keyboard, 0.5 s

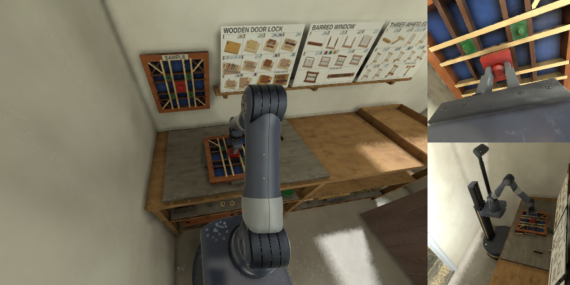R 127 681 552, 5 100 7, 15 6 -99, 26. Base. Head -8 48. Camera 769, 0 74 67, 100 0 0

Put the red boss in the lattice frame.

> a1 f9 s2 k2 j1 x26
